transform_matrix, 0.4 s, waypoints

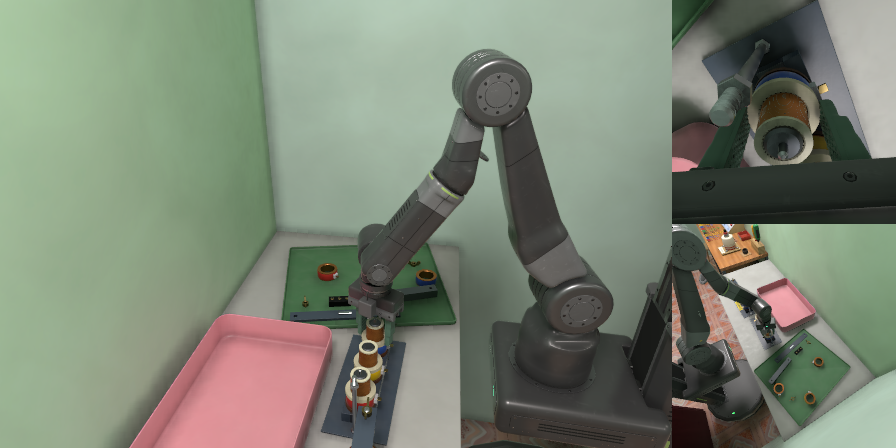R 428 4 76, 0 0 -100, -93 38 0, 57. Base. Camera 313 818 795, 21 -86 -48, -97 -22 -3
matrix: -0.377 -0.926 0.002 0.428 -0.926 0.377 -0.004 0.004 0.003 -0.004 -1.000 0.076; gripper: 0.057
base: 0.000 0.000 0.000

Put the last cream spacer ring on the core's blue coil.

matrix: -0.377 -0.926 0.004 0.429 -0.926 0.377 -0.004 0.004 0.002 -0.005 -1.000 0.075; gripper: 0.072
